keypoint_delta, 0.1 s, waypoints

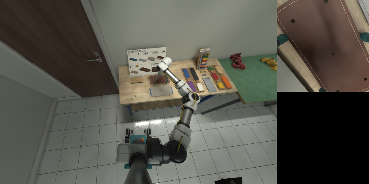R 246 916 590, 1 100 0, 82 0 57, 150, tips 0 -80 201, 73 42 199, -70 39 200. Base. Camera 1780, 0 90 44, 100 0 0

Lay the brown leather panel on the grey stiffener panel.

R499497500515500511485500490t500508501i480489503m513498503 B499500500
